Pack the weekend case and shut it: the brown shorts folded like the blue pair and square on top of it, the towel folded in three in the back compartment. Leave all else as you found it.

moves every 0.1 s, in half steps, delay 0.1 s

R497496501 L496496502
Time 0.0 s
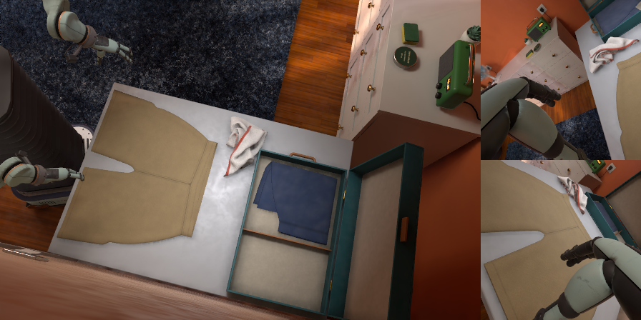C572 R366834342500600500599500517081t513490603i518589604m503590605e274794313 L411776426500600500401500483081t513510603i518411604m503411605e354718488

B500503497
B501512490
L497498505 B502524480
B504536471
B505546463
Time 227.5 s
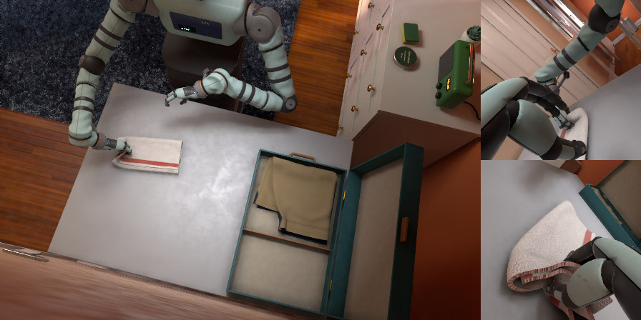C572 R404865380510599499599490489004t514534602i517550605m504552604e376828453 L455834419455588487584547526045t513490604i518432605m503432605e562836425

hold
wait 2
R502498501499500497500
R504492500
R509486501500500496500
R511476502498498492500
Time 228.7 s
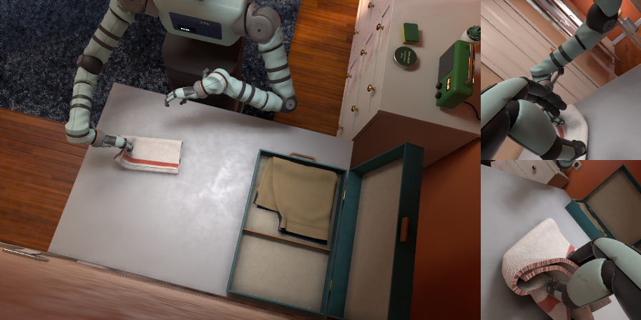C572 R409854380523597497597477490004t513534602i516550605m504551605e375826452 L455834419455588487585547526045t513490604i518432605m503432605e562836425

R523470497500502493500
R526470499500502493500
R527472498500500493500
R527472498499502495500
R527472498499502495500
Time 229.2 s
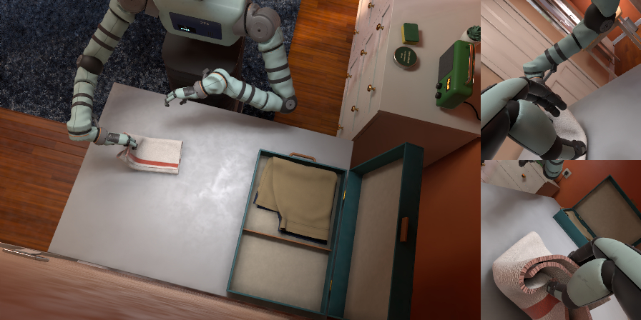C572 R415846379528596497595472489004t513535602i516550605m504551605e375825451 L455834419455588487585547526045t513490604i518432605m503432605e562836425

R526472499500500493500i500480491
R526472499500502493500
R527472498499502495500
R524474498499502495500m500489495
R522476499499500495500t502524487
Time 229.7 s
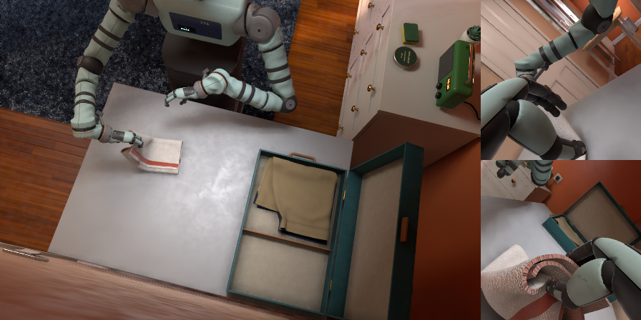C572 R423838378533594496593467488004t515534602i519550605m504551605e376824449 L455834419455588487585547526045t513490604i518432605m503432605e562836425

R520480498499500495500
R517484499500502496500
R513486501
R509492501
hold
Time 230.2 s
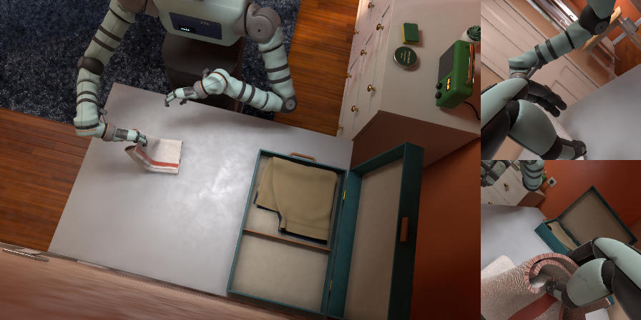C572 R427833377536593495592463487004t515534602i519550605m505551605e377823448 L455834419455588487585547526045t513490604i518432605m503432605e562836425

hold
hold
R506494501
R513488501
R519484500498500499500
R521482496498502499500
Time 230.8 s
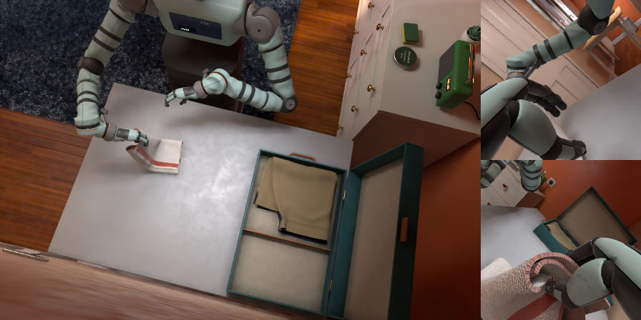C572 R429831377536593495592463487004t515534602i519550605m505551605e378823447 L455834419455588487585547526045t513490604i518432605m503432605e562836425

R524478496
R527474498
R530474497501502498500
R530474497
R528474496498502499500
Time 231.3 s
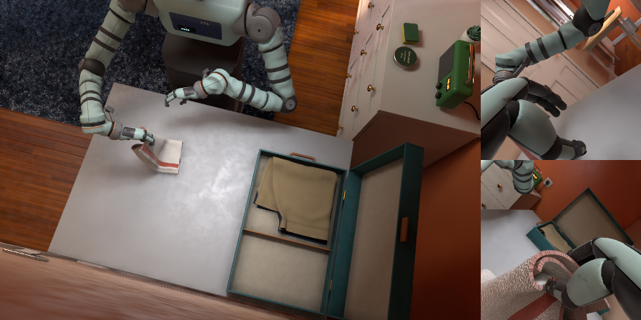C572 R435825375537593495592463486004t515534602i519550605m505551605e380820444 L455834419455588487585547526045t513490604i518432605m503432605e562836425

R528472496
R528472496500502500500
R530474497500502500500
R530472497498502499500
R528472496
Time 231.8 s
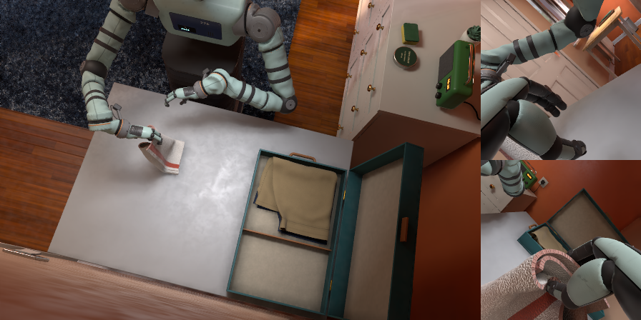C572 R443817374537593494591463484004t515534602i519550605m505551605e383816439 L455834419455588487585547526045t513490604i518432605m503432605e562836425

R528474496500502500500
R528476496
R529476492498502499500
R528478489498504499500
R527480486
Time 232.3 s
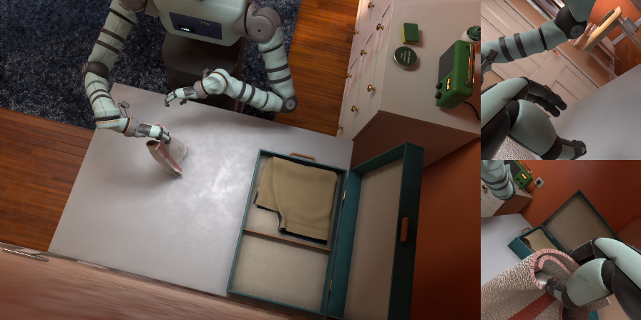C572 R451809371537593493591462483004t515534602i519550605m505551605e387812435 L455834419455588487585547526045t513490604i518432605m503432605e562836425

R528482482500502500500
R527484479500504500500
R525484478498504499500
R525484478498504499500
R526484476
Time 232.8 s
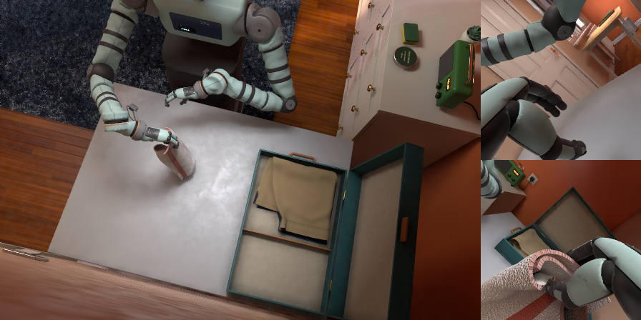C572 R459804365537593492590462480004t514535602i519550605m505552605e393806430 L455834419455588487585547526045t513490604i518432605m503432605e562836425

R527484479498504499500
R526486481
R523488481500504500500
R519488484
R516490486
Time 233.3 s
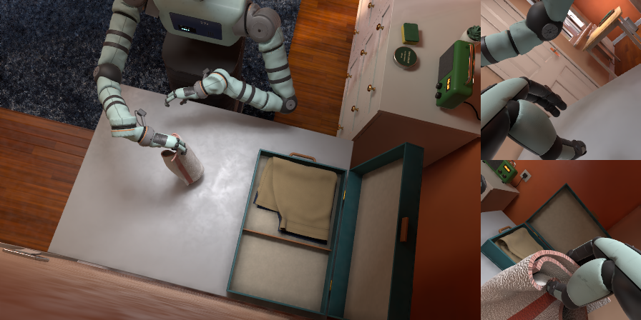C572 R466800359537593491590462477004t514535602i519550605m505552605e401800426 L455834419455588487584547526045t513490604i518432605m503432605e562836425

R512492491498502499500
R507496497
hold
hold
hold
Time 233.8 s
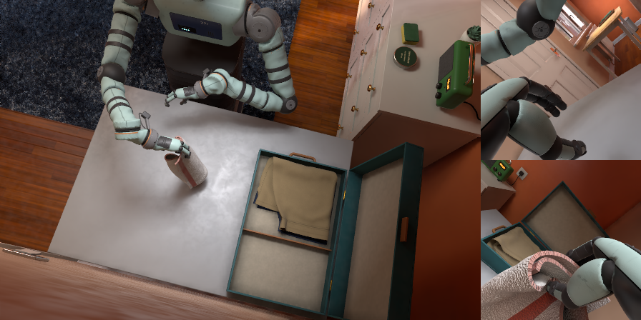C572 R469798356537592490589462477004t514535602i519550605m505552605e405797424 L455834419455588487584547526045t513490604i518432605m503432605e562836425

hold
hold
R498500503
hold
hold
hold
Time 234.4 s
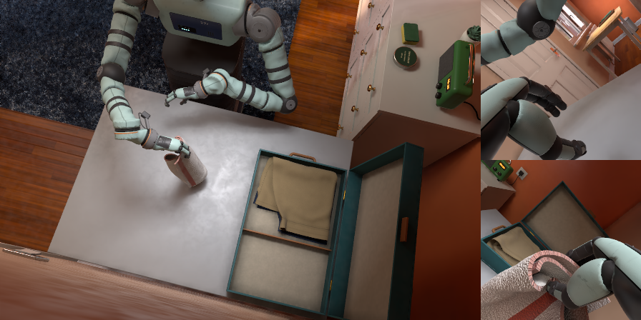C572 R469798356537592490589462477004t514535602i519550605m505552605e405797424 L455834419455588487584547526045t513490604i518432605m503432605e562836425

hold
hold
hold
hold
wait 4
R497502505
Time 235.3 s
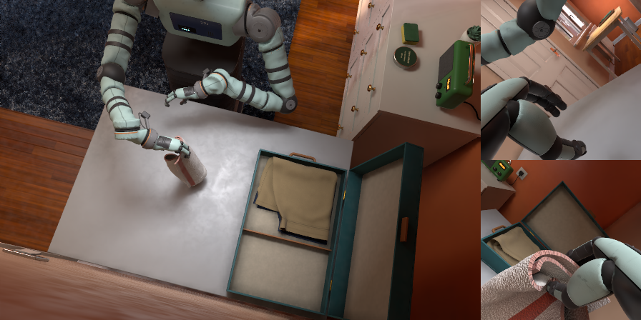C572 R469798356537592490589462477004t514535602i519550605m505552605e405797424 L455834419455588487584547526045t513490604i518432605m503432605e562836425

R495502504499502502500 B500500501
R493500503 B500500503
R491500504500502500500 B500500504
R488502504 B500500505
R485502505500502500500 B500500506
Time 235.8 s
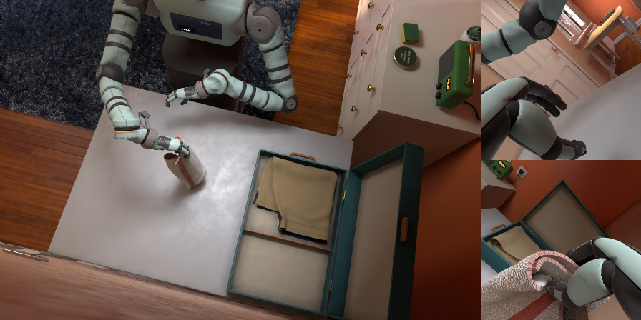C572 R468798356536593490589462476004t514535602i519550605m505552605e404798424 L456834419455588486584547527045t513490604i518432605m503432605e563836426

R482500506500504500500 B500501507
R481500505 B500501509
R481502505500504500500 B500500510
R477502507500504500500 B500500511
R471500506500504500500 B500501512
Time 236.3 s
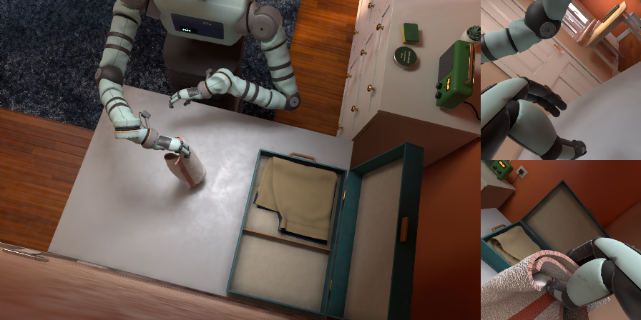C572 R468798356536593490589462476004t514534602i519550605m505552605e403799423 L459834418456588485583547530045t513490604i518432605m503432605e566836428

R471500506500504500500 B500501513
R470502507500506500500 B500500514
R467502508500506500500 B500500515
R463500508500506500500 B500501516
R461500507500506500500e480504506 B500501517
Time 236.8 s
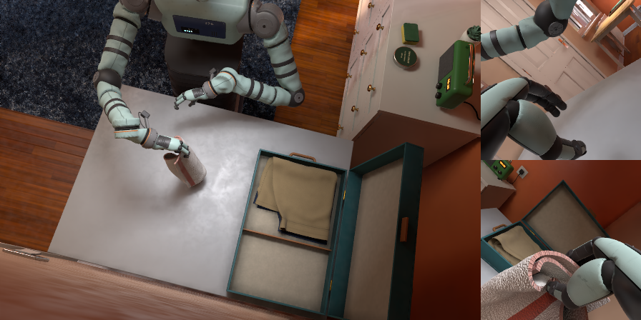C572 R468798356536593490590462476004t514534602i519550605m505552605e400802420 L465834417457588482581547535045t513490604i518432605m503432605e571836434

R461502507500508500500 B500501518
R461502507500508500500 B500501519
R458500507500508500500 B500501520
R455500508501508498500 B500500520
R454502510501508498500 B500500521
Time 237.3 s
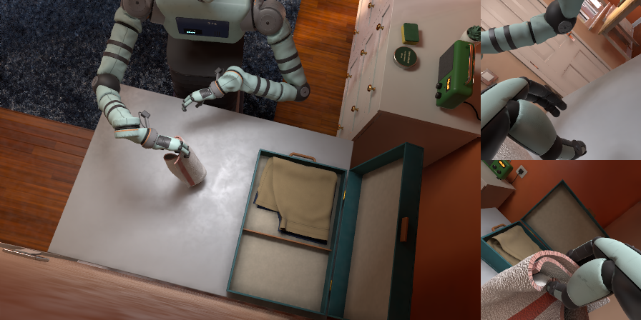C572 R468798356536593490589462476004t514534602i519550605m505552605e399804418 L471834416458588479579547540045t513490604i518432605m503432605e576836439

R453500509500508500500 B500501522
R451502508500508500500 B501501522
R453502509500508500500 B501501522
R451502508502508501500 B500501523
R450500509502510501500 B500501524
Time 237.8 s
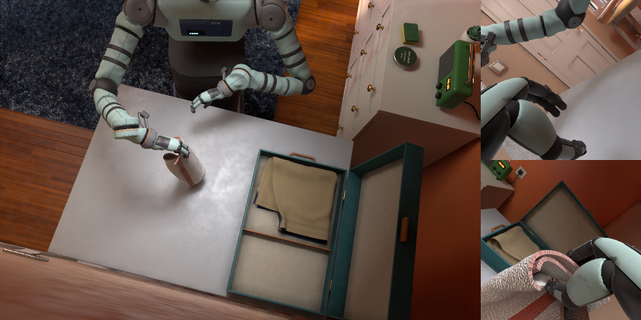C572 R468798356537592490589462476004t514535602i519550605m505552605e397806415 L480834415460588476575547547045t513490604i518432605m503432605e581836447

R449500511500510500500 B500501524
R447502510500508500500 B500501524
R448502508500508500500 B500501524
R448500508500510500500 B500501524
R448502508500510500500 B500501524
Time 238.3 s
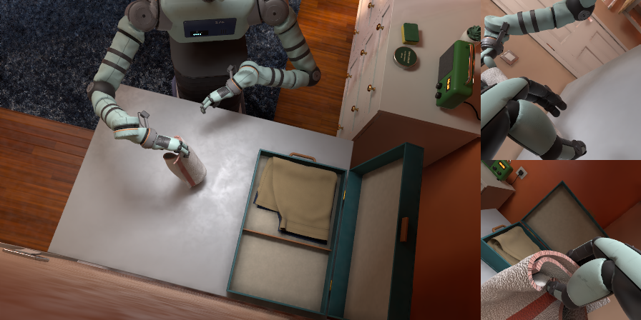C572 R468798356537592490589462476004t514535602i519550605m505552605e394808413 L489834415463588472571547553045t513490604i518432605m503432605e587836456

R447502510500510500500 B500501524
R447500510500508500500e470498519 B500501524
R448500508500508500500 B500501524
R450502509502510501500 B500501524
R450502509502510501500 B500501524
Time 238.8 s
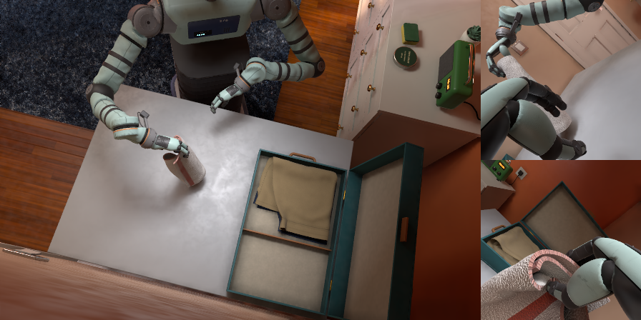C572 R468798356537592490589462476004t514535602i519550605m505552605e393809412 L498834416465588469565547560045t513490604i518432605m503432605e592836466

R451500508499508502500 B500501523
R453500509499508502500 B500501523
R453502509500508500500 B500501523
R453502509500508500500 B500501522
R455500508500508500500 B500501521
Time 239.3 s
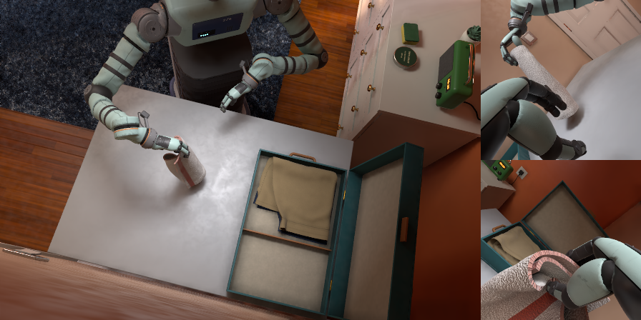C572 R468798356537592490589462476004t514534602i519550605m505552605e392809410 L506834418468588466560547565045t513490604i518432605m503432605e596836477

R457500509502508501500 B500501520
R458502507502508501500 B500500520
R460502508500508500500 B501500519
R463502508500508500500e481498516 B501501518
R464502506500506500500 B500501517
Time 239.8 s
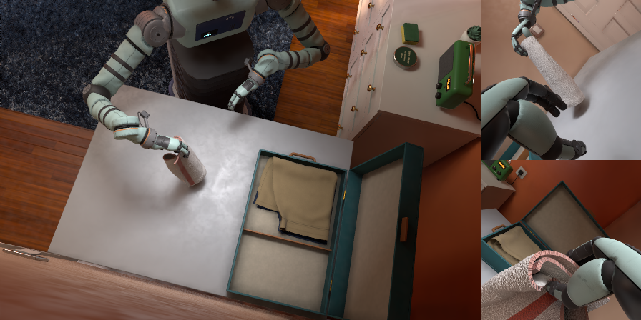C572 R468798356537592490589462476004t514534602i519550605m505552605e391808410 L513834420471588463554547570045t513490604i518432605m503432605e598836485

R467500508500506500500 B500501517
R467500508499506502500 B500501516
R470502507499506502500 B500500514
R473500507500506500500 B500500513
R474500505500504500500 B500501513
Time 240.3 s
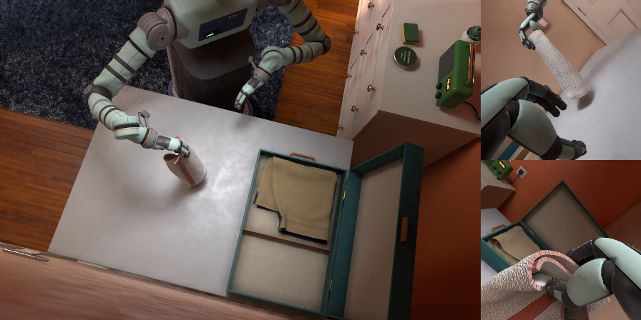C572 R468798356537592489589462476004t514534602i519550605m505552605e391809410 L519834422473588462550547573045t513490604i518432605m503432605e600836493

R476502504502504501500 B500501512
R480502506502504501500 B500500510
R482500506 B500500509
R484500504499502502500 B500500508
R485500505499504502500 B500500506
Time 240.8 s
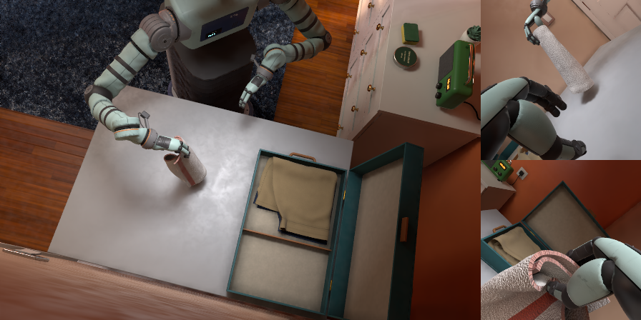C572 R468798356537593491589462476004t514534602i519550605m505552605e392809409 L523834424475588461547547575045t513490604i518432605m503432605e601836498

R490502505 B500500505
R492500505 B500501504
R495500504 B500501503
R498500503500502500500
hold
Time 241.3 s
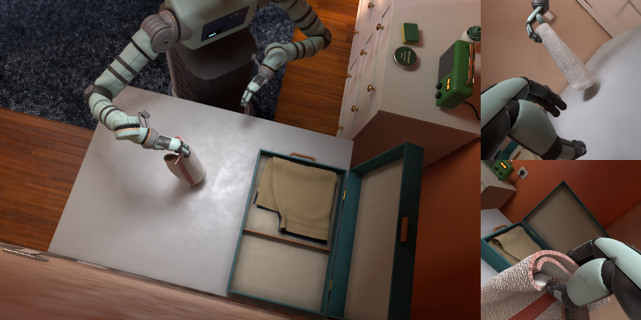C572 R468798356536593490590463476004t514534602i519550605m505552605e392809410 L525834424476588460546547576045t513490604i518432605m503432605e601836500

R498502503 B500499501
R495500504 B500499503
R492500505 B500500504
R491500506498502499500 B501500505
R490500508 B501499506
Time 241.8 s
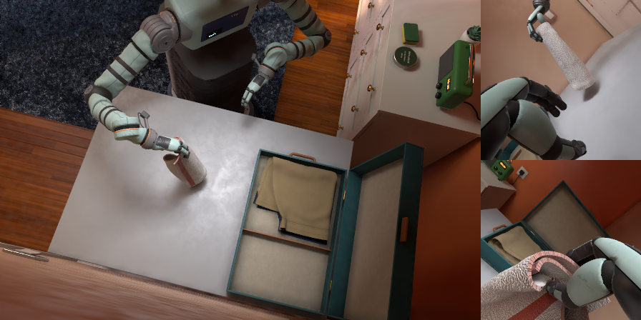C572 R468798356536593490590462476004t514534602i519550605m505552605e392809409 L525834424476589460545547576045t513490604i518432605m503432605e601836501

R486502508500504500500 B501499507
R481502507 B501499508
R480500509500504500500 B501499510
R478500510500504500500 B501499511
R477500512500504500500 B501499512
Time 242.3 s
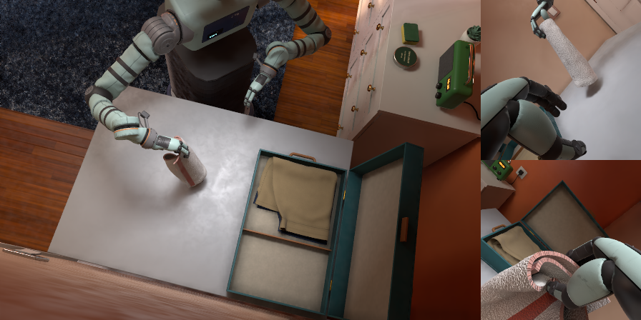C572 R468798356537592490589462476004t514534602i519550605m505552605e392810409 L527834425477588459543547578045t513490604i518432605m503432605e601836504

R475500510500506500500 B502499513
R472500511500506500500 B502499514
R469502512502506501500 B502498516
R467502512501506503500 B502498517
R464502513499506502500 B502498517
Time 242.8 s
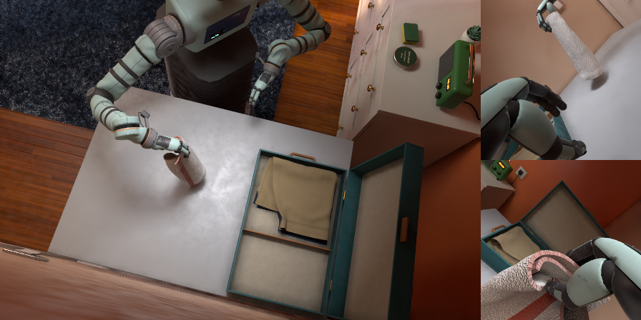C572 R468798356537593490589462476004t514534602i519550605m505552605e393811409 L532834426480588458538547580045t513490604i518432605m503432605e601836509

R464500513500508500500 B502498518
R463500515500508500500e487504518 B502498519
R460500516500508500500 B502499520
R458500514500508500500 B502498520
R457500516500508500500 B503498521
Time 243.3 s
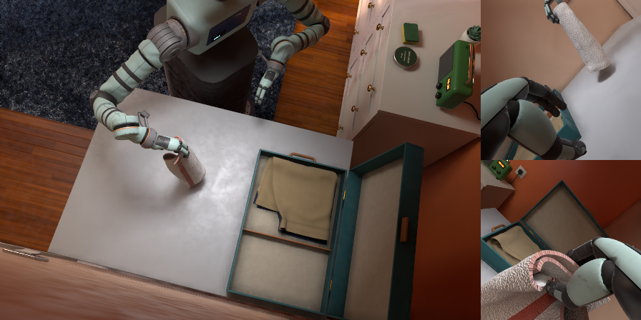C572 R468798356537592490589462475004t514534602i519550605m505552605e395814408 L538834428483588457532547582045t513490604i518432605m503432605e600836516

R456502515502508501500 B503498522
R456502515502508501500 B502498522
R455500517499508502500 B502498523
R452500518499510502500 B503498524
R452502518500510500500 B503497524
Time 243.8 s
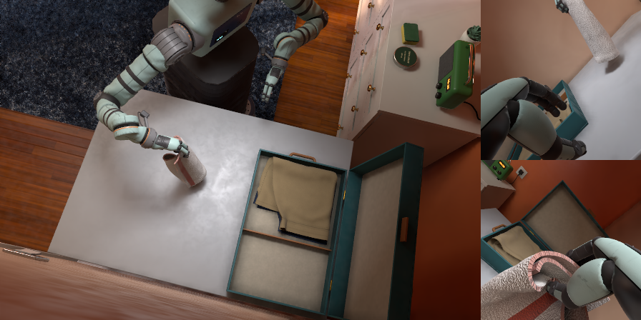C572 R468798356537592489589462476004t514534602i519550605m505552605e398816407 L544834431487588455525547585045t513490604i518432605m503432605e599836524

R452502518500508500500 B503497523
R450502516502508501500 B503498524
R450500516502510501500e485502524 B503498524
R452498518500510500500e484502526 B503498524
R452502518500510500500 B503498524
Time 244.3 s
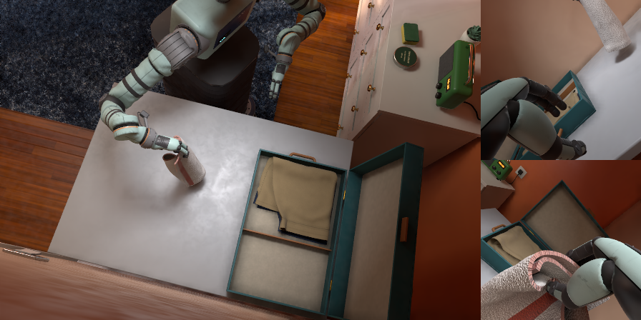C572 R467798356537592490589462475004t514534602i519550605m505552605e402819407 L550834435491588454517547587045t513490604i518432605m503432605e597836532

R452502518499510502500 B503497525
R450500516499510502500 B503497524
R450502516502508501500 B503498524
R452502518502508501500 B502498524
R454500519500510500500e485500528 B502498523
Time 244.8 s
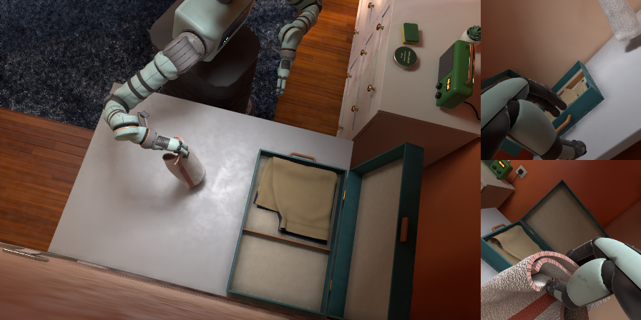C572 R467798356536593490589462476004t514534602i519550605m505552605e405820407 L557834439495589454509547588045t513490604i518432605m503432605e594836540

R452500518500510500500 B503498522
R454500514500508500500 B503498522
R457502513500508500500 B502497522
R457502516500508500500 B502497522
R456500515500508500500 B503498521
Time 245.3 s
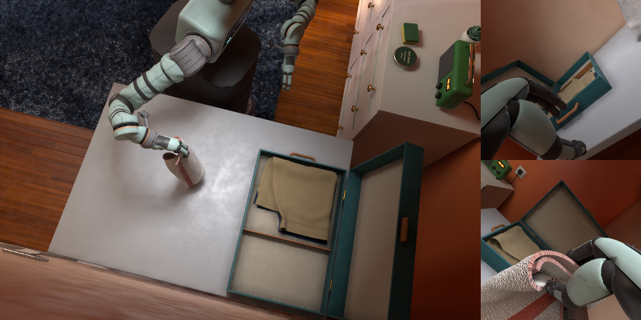C572 R467798356537592490589462475004t514534602i519550605m505552605e409822408 L562834444499588453501547588045t513490604i518432605m503432605e590836548

R458500514500508500500 B503499520
R463500515501508503500e485490521 B502498519
R463500515501506503500 B502498518
R462502512500506500500 B502498517
R465502511500506500500 B502498516
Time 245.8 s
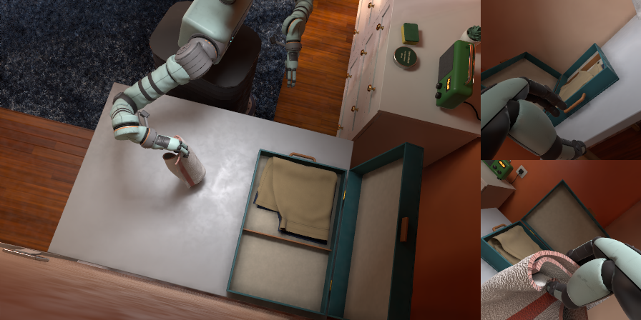C572 R467798356536593490589462476004t514534602i519550605m505552605e413821409 L566834448503588453494547588045t513490604i518432605m503432605e586836554

R468502511500506500500 B502499515
R470500510500506500500 B502499514
R474500512500506500500 B501499514
R475502510500504500500 B501499513
R476502509500504500500 B501499511
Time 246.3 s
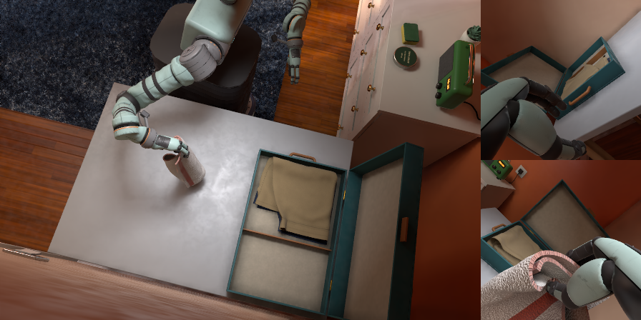C572 R468798356536593490589462476004t514534602i519550605m505552605e415821410 L569834452505588454489547588045t513490604i518432605m503432605e583836559

R479500508500504500500e493492508 B501499509
R481500507500504500500 B501499508
R484502507 B501499508
R487502506500502500500 B501499507
R490500505 B501499505
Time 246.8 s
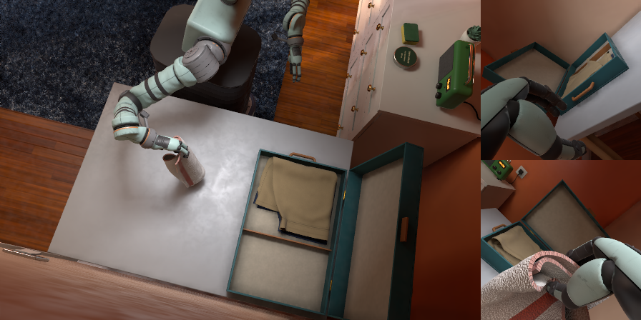C572 R467798356536593490589462476004t514534602i519550605m505552605e417821411 L571834454507588454486547587045t513490604i518432605m503432605e581836561

R491500504500502500500 B501500503
B500500502
R497500505
hold
hold
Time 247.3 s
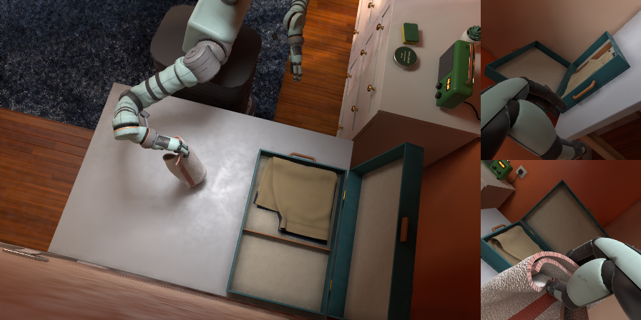C572 R467798356536593490589462475004t514534602i519550605m505552605e418821411 L572834455507588454485547587045t513490604i518432605m503432605e580836562

hold
hold
hold
hold
hold
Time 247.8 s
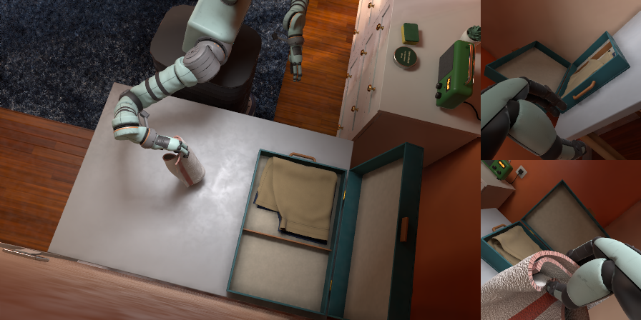C572 R467798356536593490589462475004t514534602i519550605m505552605e418821411 L572834455507588454485547587045t513490604i518432605m503432605e580836562

hold
hold
hold
hold
hold
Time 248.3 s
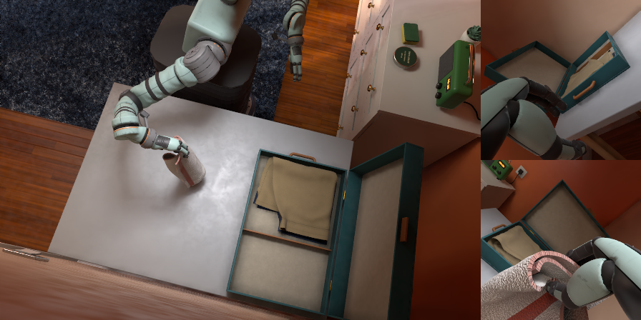C572 R467798356536593490589462475004t514534602i519550605m505552605e418821411 L572834455507588454486547587045t513490604i518432605m503432605e580836562

hold
hold
hold
hold
hold
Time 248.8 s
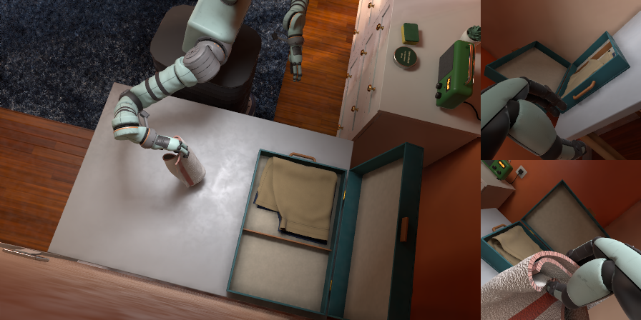C572 R467798356536593490589462475004t514534602i519550605m505552605e418821411 L572834455507588454486547587045t513490604i518432605m503432605e580836562

hold
hold
R499500502
R501498494
R506496487
R508494479
